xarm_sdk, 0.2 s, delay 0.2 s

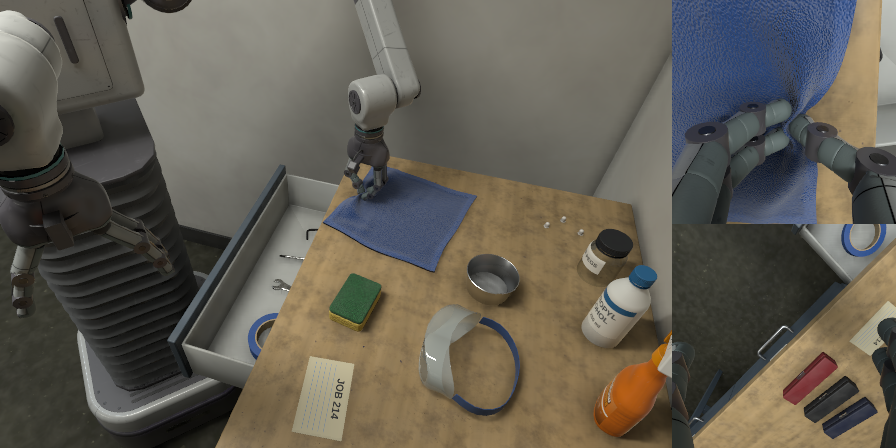R 564 30 460, 0 0 -100, 0 100 0, 126, tips 0 -75 146, 12 74 147, -12 74 147. L 304 556 183, 3 1 -100, -85 -53 -3, 0, tips 0 12 145, 12 -3 147, -12 -3 146. Camera 979 111 890, -62 34 -71, 46 89 2
right.set_servo_cartesian([564.5, 30.4, 459.9, 179.8, -0.1, 179.9])
right.set_gripper_position(850)
right.move_thumb(0.0, -74.9, 145.6)
right.move_index(11.5, 73.6, 146.7)
right.move_middle(-11.5, 73.6, 146.7)
left.set_servo_cartesian([303.8, 556.4, 182.7, -178.3, -0.1, -58.1])
left.set_gripper_position(0)
left.move_thumb(0.0, 12.2, 145.1)
left.move_index(11.5, -3.1, 146.7)
left.move_middle(-11.5, -3.1, 146.2)

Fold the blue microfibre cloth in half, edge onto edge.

right.set_servo_cartesian([564.8, 31.2, 459.7, 179.8, -0.1, 180.0])
left.set_servo_cartesian([308.8, 560.3, 200.8, -179.6, 0.2, -58.2])
left.move_thumb(0.0, -15.3, 129.4)
left.move_index(11.5, 17.7, 134.0)
left.move_middle(-11.5, 17.7, 134.6)
